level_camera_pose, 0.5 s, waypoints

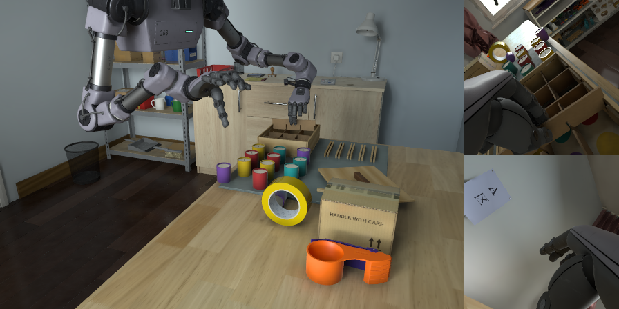R 1 200 892, 49 53 -69, 40 -84 -36, 96, tips 15 -12 123, 26 105 124, 5 106 125, -16 106 122, -40 102 103. L 243 400 1466, -3 100 -6, 39 7 92, 0, tips 15 -41 124, 21 -54 126, 5 -54 125, -12 -42 56, -28 -39 51. Base. Camera 496, -1 35 94, 100 2 0
R500550473549553431540416464096t500500500i500500500m500500500r500500500l500500500 L561600617497600494539507592000t500500500i500500500m500500500r500500500l500500500 B500500500

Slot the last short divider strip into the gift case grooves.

L562603616494600496539506592001t503476489i499515494m500511494r500500499l500499500
